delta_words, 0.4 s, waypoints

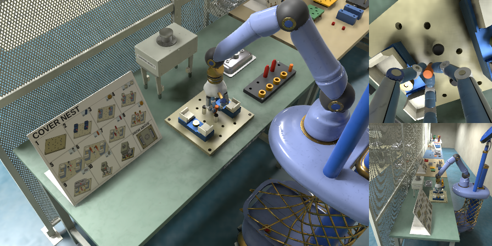R 129 1093 1011, 7 100 -5, -97 8 24, 9, tips 0 -16 147, 13 3 145, -8 3 143. Base. Camera 1146, 0 76 65, 100 0 0

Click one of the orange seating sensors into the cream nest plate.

R up 7 tipaway 0 close 9t500518492i480491488m516491491 B500500500
